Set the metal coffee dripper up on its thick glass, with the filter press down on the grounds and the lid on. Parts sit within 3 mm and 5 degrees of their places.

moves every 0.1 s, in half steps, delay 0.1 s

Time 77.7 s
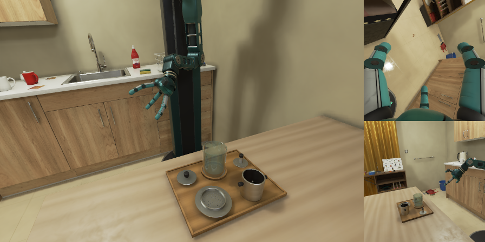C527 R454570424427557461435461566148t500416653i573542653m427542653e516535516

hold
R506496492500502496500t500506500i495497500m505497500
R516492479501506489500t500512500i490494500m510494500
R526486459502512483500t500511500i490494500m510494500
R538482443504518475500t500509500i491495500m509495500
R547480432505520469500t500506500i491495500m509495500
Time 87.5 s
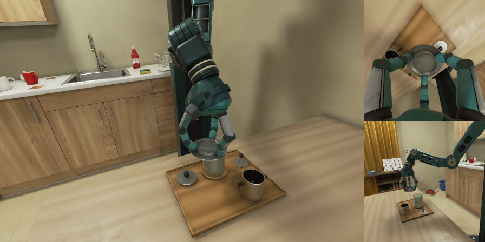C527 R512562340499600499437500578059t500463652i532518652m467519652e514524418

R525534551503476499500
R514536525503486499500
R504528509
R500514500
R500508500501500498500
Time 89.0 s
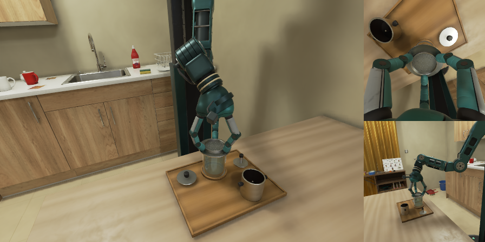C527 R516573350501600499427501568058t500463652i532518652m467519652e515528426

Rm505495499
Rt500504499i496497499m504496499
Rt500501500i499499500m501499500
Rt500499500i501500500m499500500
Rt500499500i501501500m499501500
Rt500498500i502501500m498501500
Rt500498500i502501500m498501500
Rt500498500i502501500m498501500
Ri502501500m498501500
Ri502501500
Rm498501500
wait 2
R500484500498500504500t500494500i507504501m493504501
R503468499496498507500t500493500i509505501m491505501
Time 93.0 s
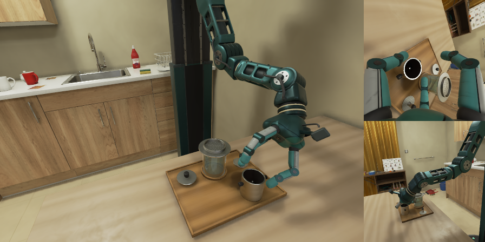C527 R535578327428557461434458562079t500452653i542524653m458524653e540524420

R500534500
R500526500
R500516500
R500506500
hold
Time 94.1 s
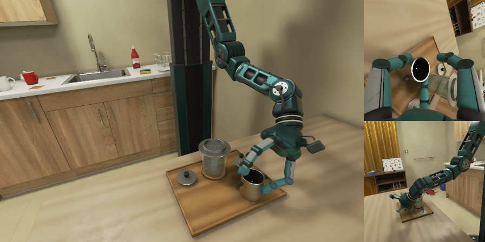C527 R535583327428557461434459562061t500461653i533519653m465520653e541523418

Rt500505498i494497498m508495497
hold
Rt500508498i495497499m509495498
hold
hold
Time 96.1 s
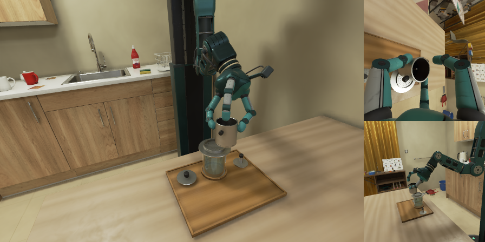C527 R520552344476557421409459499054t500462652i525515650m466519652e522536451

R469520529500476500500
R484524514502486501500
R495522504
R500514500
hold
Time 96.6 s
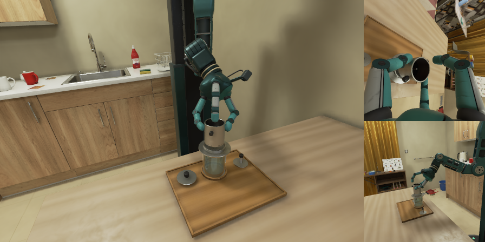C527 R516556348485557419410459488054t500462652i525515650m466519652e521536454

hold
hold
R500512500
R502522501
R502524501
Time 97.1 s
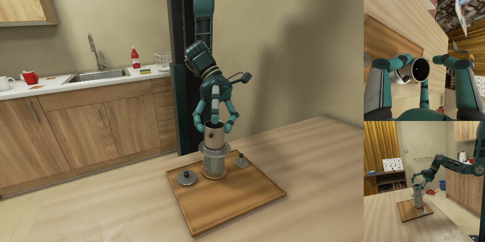C527 R516558348485557419410459488054t500462652i525515650m466519652e521536455

R502518501
hold
hold
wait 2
R500506500t500503499m505497499
Rt500499500m500500501
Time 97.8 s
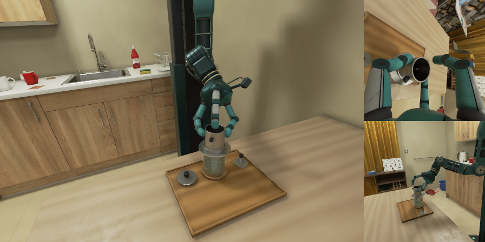C527 R516561348485557419410458488054t500462652i525515650m466519652e521536456

Ri501501500m499500500
Rt500499500i502501500m498501500
Rt500498500i503502500
Rt500497500i503502500m498501500
Rt500493500i510506501m495503500
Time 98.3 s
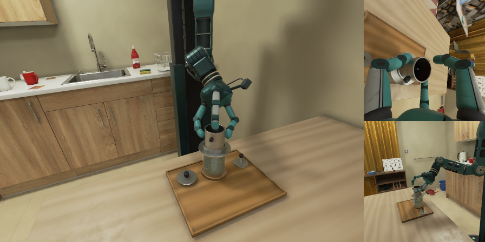C527 R516562348485557419410459488058t500460652i527516651m464521652e521536456

R500498500t500495500i510506501
Rt500497500i509505501m498501500
Ri505503501
hold
hold
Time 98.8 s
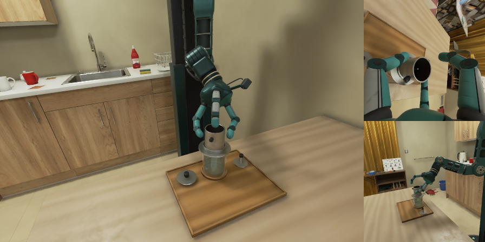C527 R516561348485557419410459488074t500455652i538522652m461523652e521536456

R500480500504500497500
R501460498511502497500t500502500i498499500m502499500
R505436498522506493500t500508500i493496500m507496500
R513428500530508491500t500511500i490494500m510494500
R529436508532510490500t500511500i490494500m510494500
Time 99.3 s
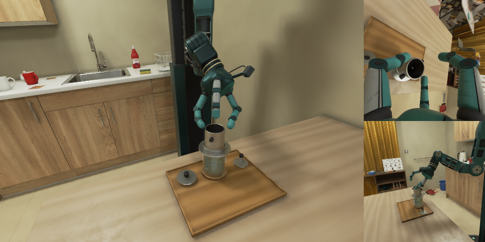C527 R517552349485565426408463486066t500459652i535520652m464521653e520535450

R547462518535510489500t500511500i490494500m511494500
R560498522535510489500t500511500i490494500m511494500
R565528522536508487500t500511500i490494500m510494500
R559554521538508488500t500501500i497498499m503498499
R548568516539510486500t500505499i493496497m508496497
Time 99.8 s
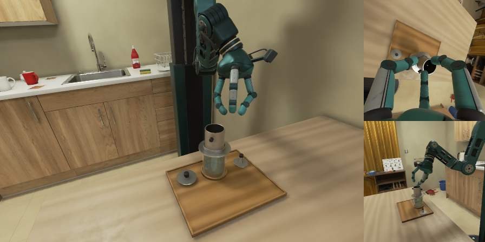C527 R530550354487586450404477485031t500476652i520512653m480512653e521532436

R537576510539510486500t500503500i498499500m502499500
R528580508539510486500t500503499i497498499m503498499
R520582506536510487500t500504498i495497498m505497498
R516582504536510487500t500499501i501501501m499500501
R509576500533508488500t500502500i498499500m502499500
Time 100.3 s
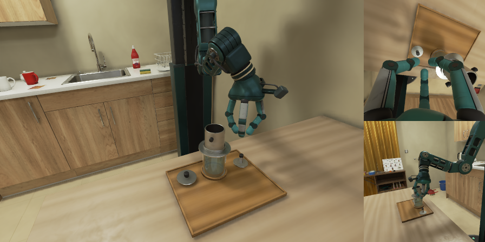C527 R538571357494598483401492489020t500480651i515509650m485509650e523530430

R504566500528506490500t500504499i496498498m504497498
R500550500517504493500t500499501i501501501m499501501
R500532500t500501500i499499500m502499500
R500516500t500498502i504502503m496503503
Rt500499501m497502501
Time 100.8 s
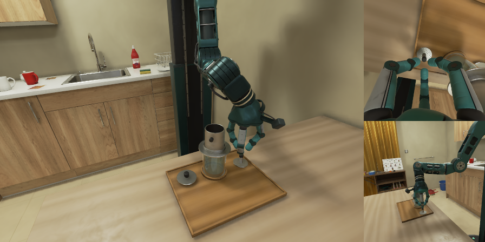C527 R539584358500600501400500492019t500481652i515509651m486508651e522527422

hold
hold
hold
R500516500
R500528500
R500530500
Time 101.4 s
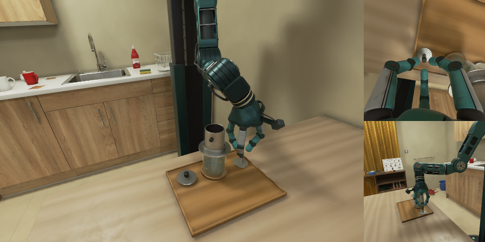C527 R539586358500600500400500492024t500480653i517510653m482510652e522527422

R501520498
R500510500
hold
hold
Rt500505500i495497500m504498500
hold
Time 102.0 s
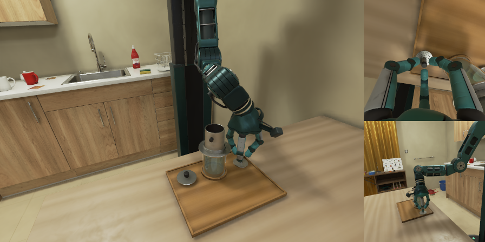C527 R539590358500600500400500492024t500480653i517510653m482510652e522527422

Rt500505500i495497500m504498500
Rt500505500i495497500m504498500
Rt500505500i495497500m504498500
Rt500506500i494497499m504498500
Rt500502499i497498498m502499499
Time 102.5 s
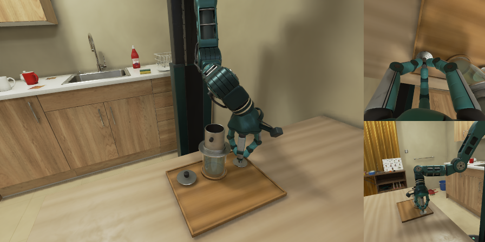C527 R539590358500600500400500492011t500487653i511506654m487507653e522527422

Rt500505497i493496495m506496496
hold
hold
Ri494497497
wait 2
R502478501500504500500
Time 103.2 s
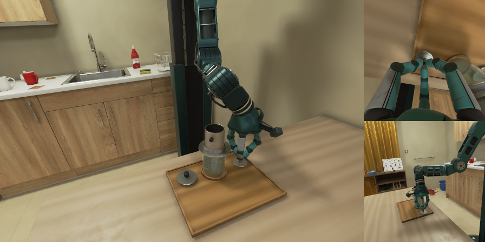C527 R539590358500600500400500492009t500488653i510506653m488507652e522527422

R502452501500508500500
R504422500500516500500t500503498i495497498m504498498
R504402500500524500500
R498390499502528501500t500504498
R488386496502530501500t500505498i494497497m505497498
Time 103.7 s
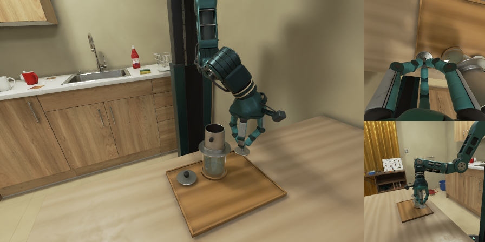C527 R540576358500600500400500503009t500487652i510506653m488507652e522528424

R472388490500532500500
R455396483500530500500
R431418476503524499500m506497497
R415444472502516501500
R415480472
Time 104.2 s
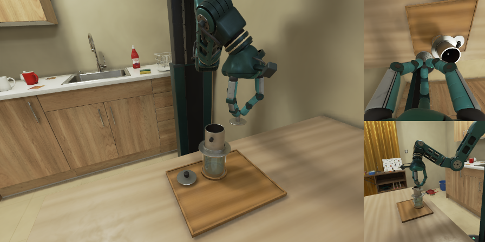C527 R529548354500600500404500529009t500488652i510506653m488507652e517523415

R427506476500502500500
R456520484t500504498m504497498
R483520493i495497497
R498514499
hold
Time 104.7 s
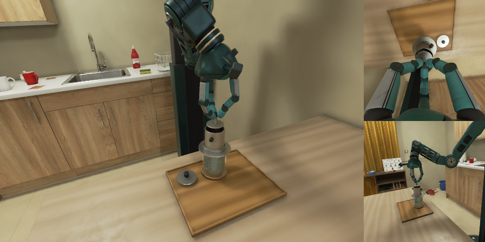C527 R516550350500600501405500531009t500488652i510506653m488507652e512521413

hold
hold
R501510498
R503522499
R503528499
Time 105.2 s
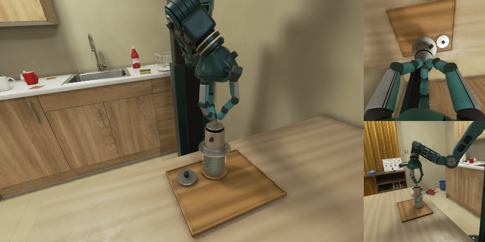C527 R516552350500600500405500531009t500488652i510506653m488507652e512521414

R502528501
R500524500
R500522500
R500520500
R500516500
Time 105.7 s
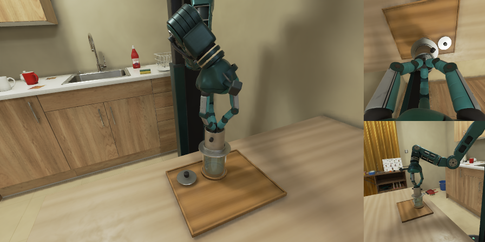C527 R516558349500600500405500531009t500488652i510506653m488507652e513523416

R500508500
hold
R500502500
Ri496498498
Rt500503499i497498499m503498499
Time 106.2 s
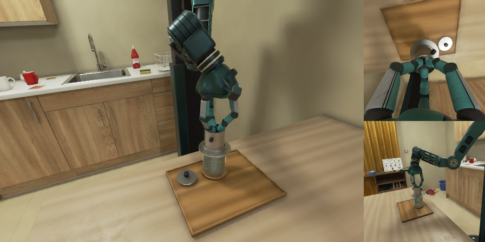C527 R516560349500600500405500531009t500488652i510506653m488507652e513523416

Rt500501500i499499500m501499500
Rt500499500i501500500m499500500
R500500500t500499500i501501500m499501500
R500498500t500498500i502501500m498501500
Rt500497500i503502500m497502500
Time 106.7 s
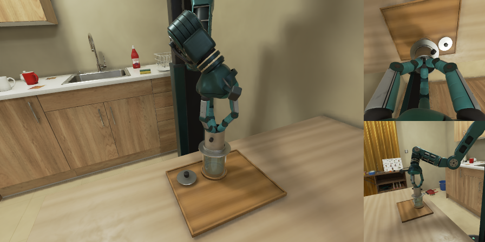C527 R516560350500600500405500531010t500487653i511506653m488507652e513523416

Rt500496500i504502500m496502500
Rt500496500i504502500m496502500
Rt500496500i504503500
R500498500t500494500i506504501m494503501
R500482500t500489501i512507501m489506501
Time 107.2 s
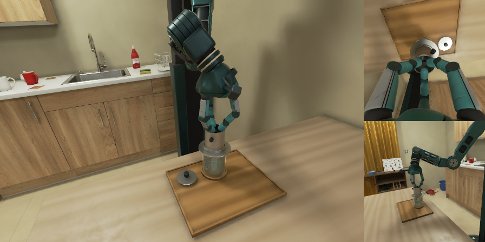C527 R516559350500600500405500531015t500484652i512507651m486508651e513523416

R496464498t500488501i513507501m488507501
R487460495495496502500t500492501i508505501m493504501
R477468492490488502500t500500501i501500500m501500500
R468482492485480503500t500503500i497498500m504498500
R462494491479474505500
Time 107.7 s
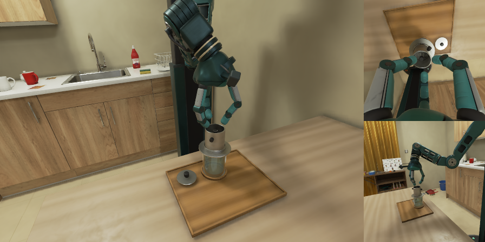C527 R514552349499600497404500528039t500473653i524514652m475514652e511521414

R460506490477472506500
R462510491475472505500t500501500
R463516492475470505500
R463520492477470506500
R465524493477470506500
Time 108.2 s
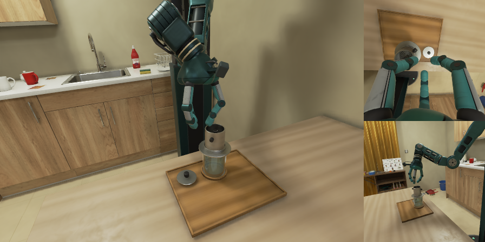C527 R504553346498597476400499504032t500476653i521512652m479512652e507523418

R468526492475470505500
R471530494475470505500
R473532495475472505500
R476536494475472505500
R478538495477470506500
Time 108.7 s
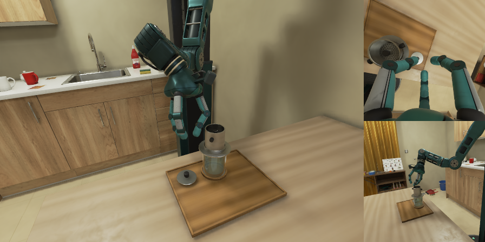C527 R496560344503590456403493478032t500476653i521512652m479512652e504525423

R481540497477470506500
R486540497475470505500
R489542499475472505500
R491542500475472505500
R497542501475470505500
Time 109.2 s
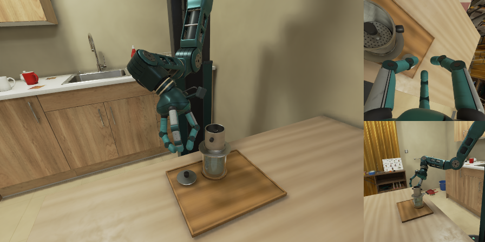C527 R492570342513579439412482457032t500476653i521512652m479512652e502526426

R501542503474470507500
R505542503476470508500
R509542505477472506500
R509536505479474505500
R509530505482480504500
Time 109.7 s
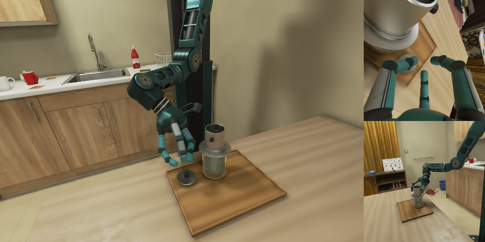C527 R493582343529564428428465440032t500476653i521512652m479512652e500526427

R506522501489488503500
R505518503
R502512501500498500500
hold
hold
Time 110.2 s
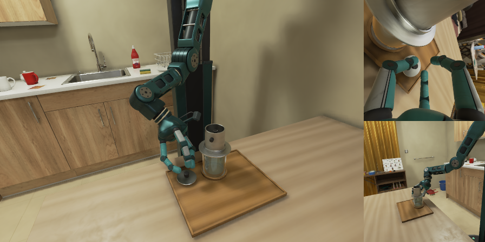C527 R495587343534559427434460437032t500476653i521512652m479512652e499525426

hold
R502516501
R502530501
R502530501
R500520500
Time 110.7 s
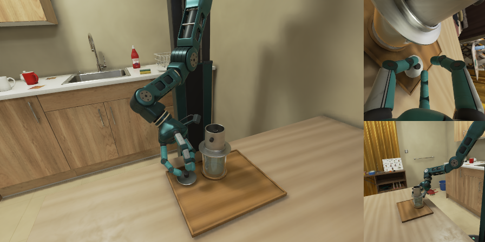C527 R495590343534559427433460437032t500476653i521512652m479512652e498525425

hold
hold
R500502500
Rt500502500i498499500m502499500
Rt500508500i493496500m507496500
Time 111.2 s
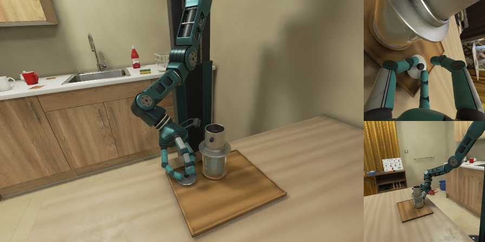C527 R495592343534559427433460437031t500477652i521512652m479512652e498524424

Rt500511500i490494500m510494500
Rt500505500i495497500m505497500
Rt500503498i495497497m505497497
Ri498499498
Rt500506498i496498498m506496497
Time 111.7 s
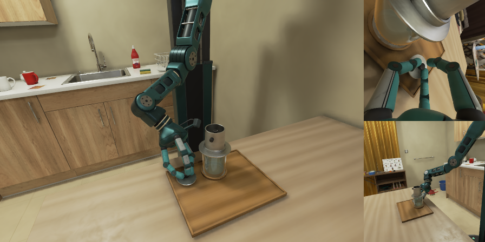C527 R495592343533559427433460437015t500484652i512507651m485509652e497524424

hold
hold
hold
hold
R498478499500502500500
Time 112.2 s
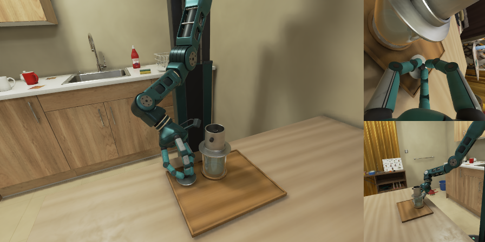C527 R495592343533559427433460437012t500485653i509505650m485509652e498524424

R498454499500506500500
R498424499500514500500
R500402500500522500500
R504388500500526500500
R514386503498528499500
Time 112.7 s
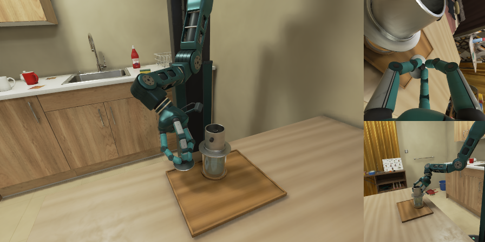C527 R494575343524560424427460445012t500485653i509505650m485509652e502528431

R528390508498528499500
R543396513498528499500
R565416518498528499500
R583440523498528499500
R584476525498524499500
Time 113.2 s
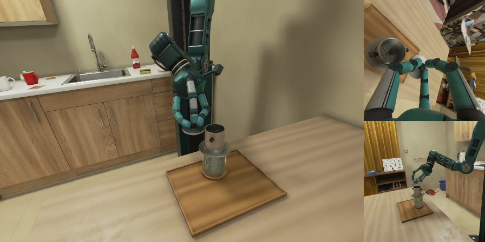C527 R506549347502560420415460467012t500485653i509505650m485509652e514534442

R572504522498518499500
R545520514500510500500
R518520505
R503514499
hold
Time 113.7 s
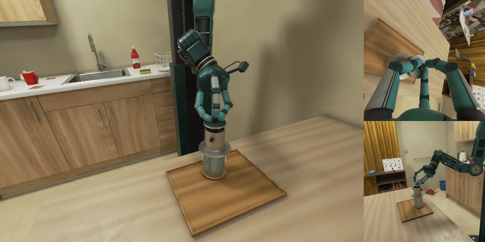C527 R516552350495560420412459475012t500485653i509505650m485509652e519535450

R500502500
hold
hold
R502508501
R503514504
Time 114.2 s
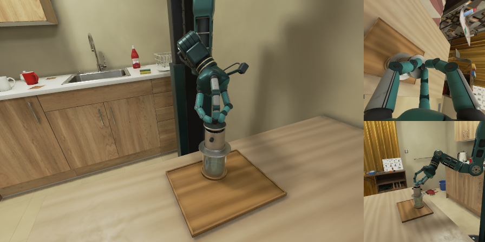C527 R516553350495560420412460475012t500485653i509505650m485509652e520535451

R503516504
R502512501
R500508500
hold
hold
